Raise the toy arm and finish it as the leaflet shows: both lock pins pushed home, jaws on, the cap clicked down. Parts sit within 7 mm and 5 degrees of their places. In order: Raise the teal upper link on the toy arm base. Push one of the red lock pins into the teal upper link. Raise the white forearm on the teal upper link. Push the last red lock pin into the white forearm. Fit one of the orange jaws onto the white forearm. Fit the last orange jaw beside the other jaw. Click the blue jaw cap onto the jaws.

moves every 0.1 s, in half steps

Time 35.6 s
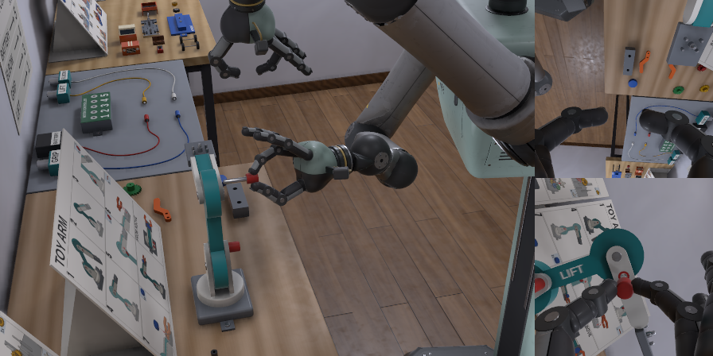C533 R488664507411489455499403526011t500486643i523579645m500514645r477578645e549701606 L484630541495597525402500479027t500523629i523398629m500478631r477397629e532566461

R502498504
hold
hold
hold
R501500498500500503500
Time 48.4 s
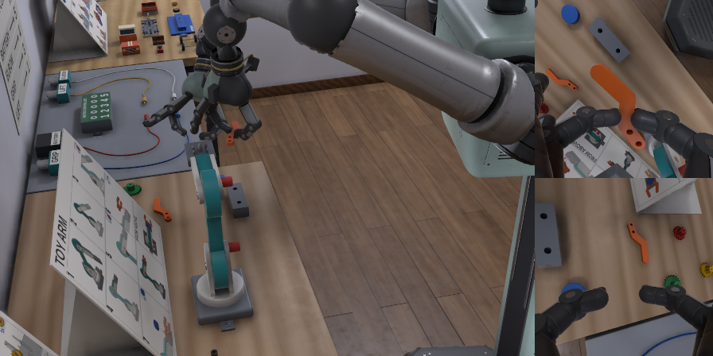C533 R448691593477579444406467493027t500477629i523599632m500521631r477603629e536634664 L474664550498599513583509444008t500515630i523422645m500490630r477422645e516583479

R430548444510504485500e405494402 L492430441503478500500e522466458
R432548441512504486500 L489452451503482500500e520474470
R438552437514504486500 L490470465503488500500e516480484
R446552437517506489500 L494482479e509488492
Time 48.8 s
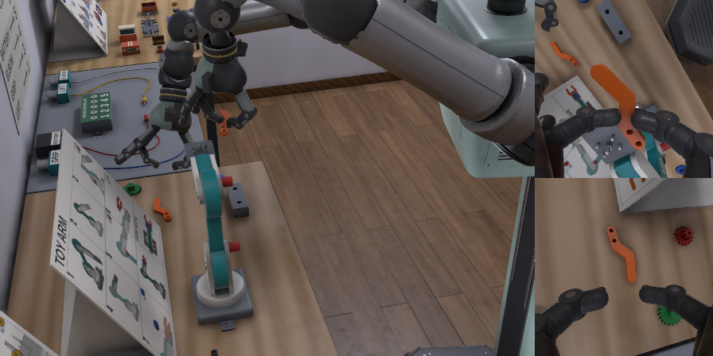C533 R433703580486586451402480493027t500477629i523599632m500521631r477603629e516633641 L472654541496599515588510455008t500515630i523422645m500490630r477422645e521576471

R459550440518506491500 L498492490500498500500e502496501
R474544450514504493500
R489528467509502495500
R499514483506502500500
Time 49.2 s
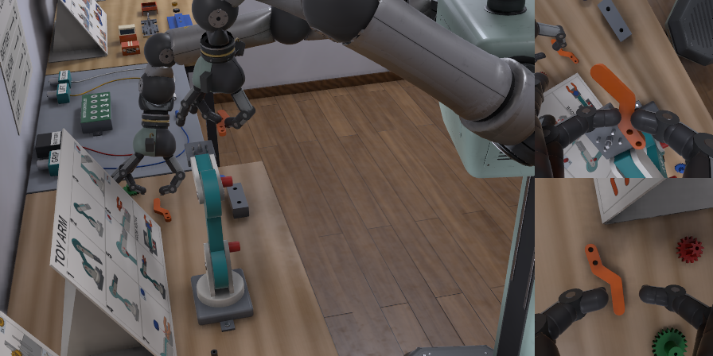C533 R428711572490590459401486494027t500477629i523599632m500521631r477603629e508633618 L471654540496599515589510455008t500515630i523422645m500490630r477422645e522575471

R502504494
hold
R504498498500500500500
R504500498
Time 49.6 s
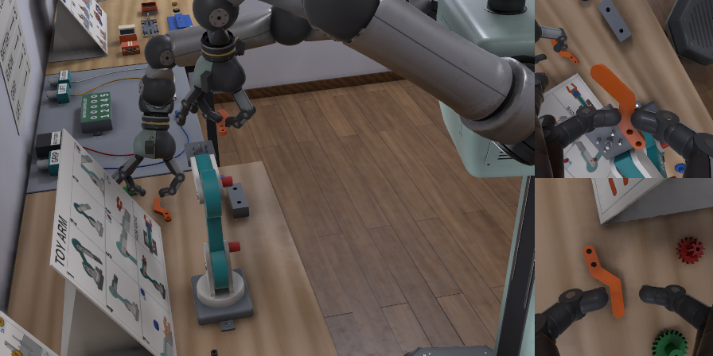C533 R428712571489591460401485494027t500477629i523599632m500521631r477603629e507633617 L471654540496599515589510455008t500515630i523422645m500490630r477422645e522575471

hold
R504500501500502500500 L500500497
R507506501500506500500 L492500494t500482486m500525482
R509516502500510500500 L483502489
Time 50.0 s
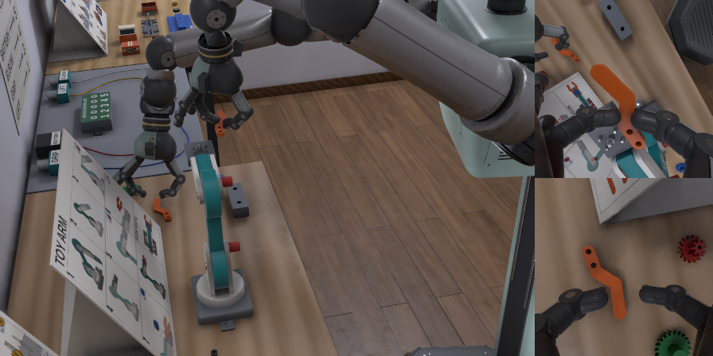C533 R428713571488591460401486497027t500477629i523599632m500521631r477603629e508634618 L470654539496599515589510455008t500515629i523422645m500490631r477422645e522576471

R509528502501512498500 L472504484501500498500
R507530501500510500500 L470508483
R506528500500506500500 L478512486
R506520500 L491514492500498500500
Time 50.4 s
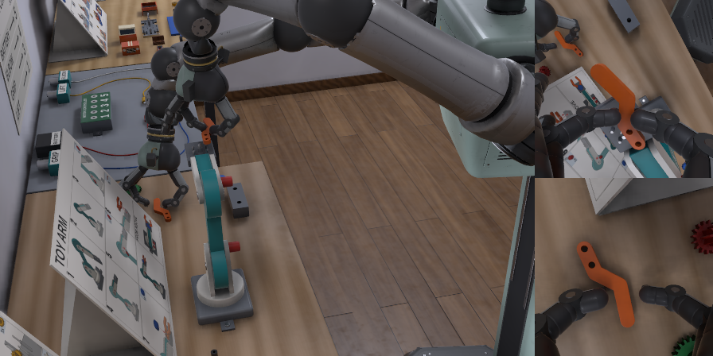C533 R429720572486591461401486503027t500477629i523599632m500521631r477603629e509638620 L464657537497599515589509455008t500515629i523422645m500490631r477422645e520577472

R504510498 L498512496
L503506497
hold
hold
hold
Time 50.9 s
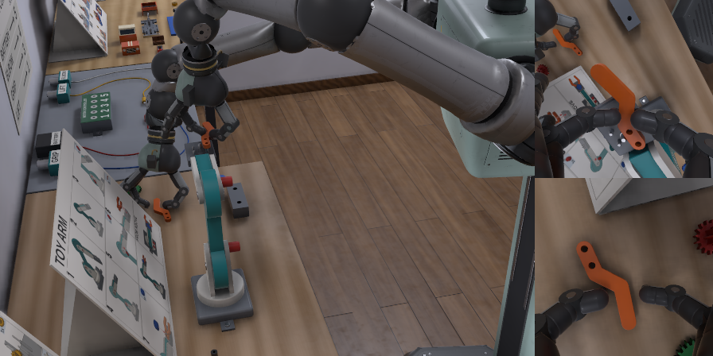C533 R429720572486591461401486503026t500477628i523599632m500521631r477603629e509639620 L464658536497599515589509456008t500515629i523422645m500490631r477422645e519579472

hold
Rt500499501 L502498501
hold
hold
Rt500499502 L501500498
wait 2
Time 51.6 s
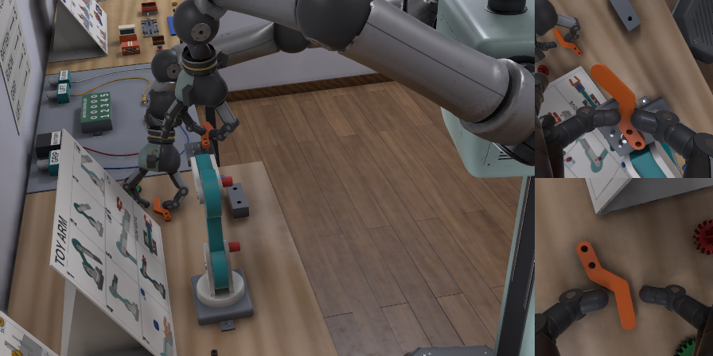C533 R429720572486591461401486503026t500477629i523599632m500521631r477603629e509639619 L464658537497599515589509456008t500515629i523422645m500490631r477422645e519579472

R504506501t500502501i500503497m500497500
Rt500504501m500495500 L504500498501500498500
R503506500m500495500 L504502498
Rt500503501m500495500 L501502498
R503506500t500502501m500495500 L500502500
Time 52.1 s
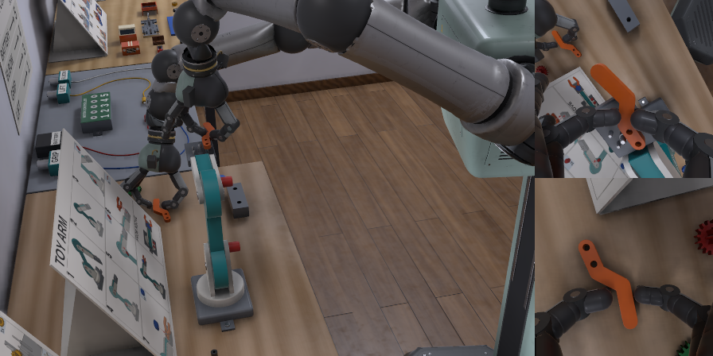C533 R429721571486591461401486503018t500481628i523599633m500516631r477603629e509639619 L464659536498599516589509456008t500515629i523422645m500490631r477422645e519579471

Rt500502501m500495500 L500502500
Rt500503501m500495500 L501502498
Rt500503501m500495500 L504502498
Rt500503501m500498500 L504502498
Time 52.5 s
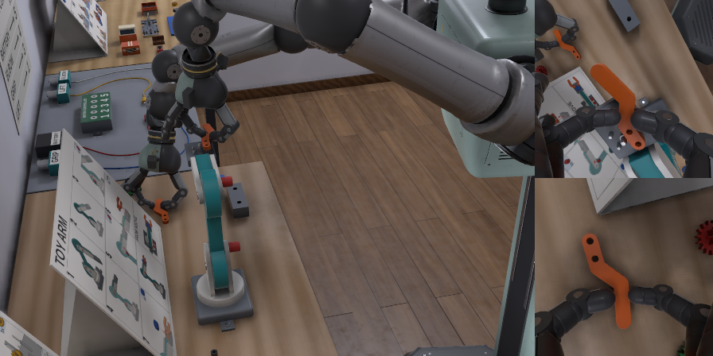C533 R429721571486591461401486503010t500483628i523599633m500511631r477603629e509639619 L464659536498599516589509456008t500515629i523422645m500490631r477422645e519579471

Rt500501499i500503497m500495497r500498502 L502502501
Ri500502498r500496503 L500502500
Rt500502499i500501499m500493497r500495504 L501504498
Rr500496503
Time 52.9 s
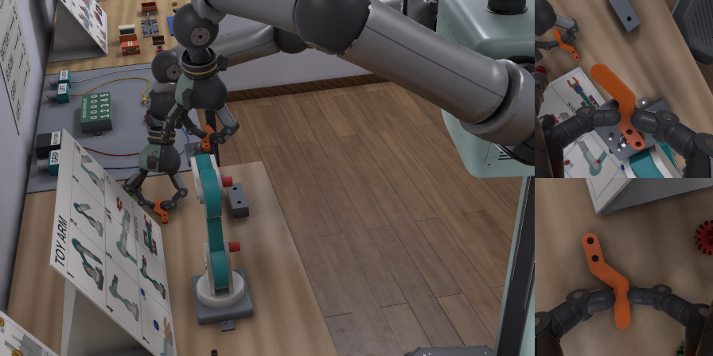C533 R429721571486591461401486503009t500483628i523597634m500510630r477599632e509639619 L464660536498599516589509456008t500515629i523422645m500490631r477422645e519580471

Rt500503500m500494498r500498502 L503502500
L503504500
hold
hold
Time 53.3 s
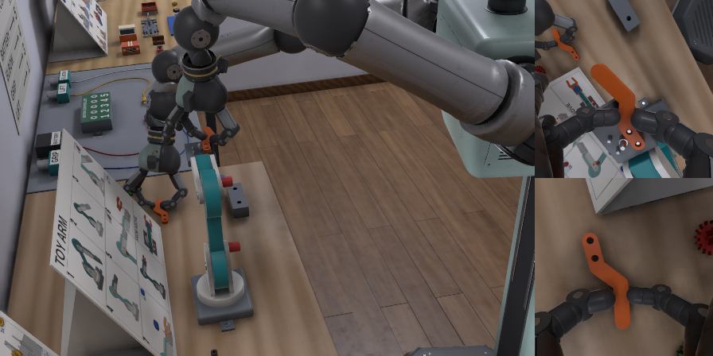C533 R429721571486591461401486503009t500483628i523597634m500510631r477597634e509639620 L464661536498599516589509456008t500515629i523422645m500490631r477422645e518580471

hold
Lt500490494m500514492
Lt500501500m500501500
L503500500m500499500
hold
